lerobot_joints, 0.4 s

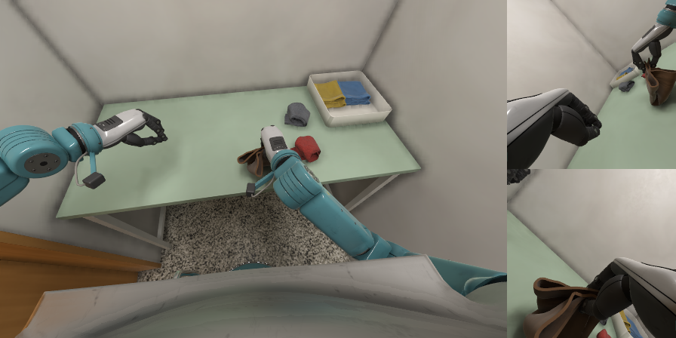R joints 16 15 -45 129 -28 -74 43, 468 -70 934, 51 4 -86, 86 6 51, 4, tips 14 29 125, 21 48 125, 2 49 126. L joints 27 68 -30 125 62 -30 6, 480 211 986, 36 -30 -88, -67 57 -47, 0, tips 13 -43 123, 22 -50 125, 4 -50 126. Torso joints 309. Base. Head -5 58. Camera 136 -6 1350, 53 -5 -85, -9 -100 0
{"right_j1.pos": 16.3, "right_j2.pos": 14.8, "right_j3.pos": -44.6, "right_j4.pos": 128.7, "right_j5.pos": -28.2, "right_j6.pos": -73.8, "right_j7.pos": 42.8, "right_grip.pos": 5, "right_thumb_x.pos": 14.0, "right_thumb_y.pos": 28.9, "right_thumb_z.pos": 125.3, "right_index_x.pos": 21.2, "right_index_y.pos": 47.8, "right_index_z.pos": 124.8, "right_middle_x.pos": 2.3, "right_middle_y.pos": 49.0, "right_middle_z.pos": 125.8, "left_j1.pos": 26.9, "left_j2.pos": 67.9, "left_j3.pos": -30.3, "left_j4.pos": 125.2, "left_j5.pos": 62.0, "left_j6.pos": -30.0, "left_j7.pos": 6.5, "left_grip.pos": 0, "left_thumb_x.pos": 13.2, "left_thumb_y.pos": -42.6, "left_thumb_z.pos": 122.6, "left_index_x.pos": 21.9, "left_index_y.pos": -50.1, "left_index_z.pos": 125.4, "left_middle_x.pos": 4.4, "left_middle_y.pos": -50.4, "left_middle_z.pos": 125.9, "t1.pos": 309.4, "forward.pos": 0.0, "left.pos": 0.0, "turn_left.pos": 0.0, "pan.pos": -4.9, "tilt.pos": 58.1}

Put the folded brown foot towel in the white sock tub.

{"right_j1.pos": 28.7, "right_j2.pos": 12.4, "right_j3.pos": -40.4, "right_j4.pos": 127.4, "right_j5.pos": -13.8, "right_j6.pos": -89.3, "right_j7.pos": 37.8, "right_grip.pos": 0, "right_thumb_x.pos": 19.0, "right_thumb_y.pos": 68.8, "right_thumb_z.pos": 108.3, "right_index_x.pos": 18.0, "right_index_y.pos": 26.5, "right_index_z.pos": 114.1, "right_middle_x.pos": 5.6, "right_middle_y.pos": 36.0, "right_middle_z.pos": 118.4, "left_j1.pos": 26.9, "left_j2.pos": 68.0, "left_j3.pos": -30.3, "left_j4.pos": 125.2, "left_j5.pos": 62.1, "left_j6.pos": -30.0, "left_j7.pos": 6.5, "left_grip.pos": 0, "left_thumb_x.pos": 13.9, "left_thumb_y.pos": -42.9, "left_thumb_z.pos": 122.1, "left_index_x.pos": 22.4, "left_index_y.pos": -48.9, "left_index_z.pos": 124.6, "left_middle_x.pos": 4.6, "left_middle_y.pos": -49.7, "left_middle_z.pos": 124.4, "t1.pos": 309.4, "forward.pos": 0.0, "left.pos": 0.0, "turn_left.pos": 0.0, "pan.pos": -5.0, "tilt.pos": 58.1}
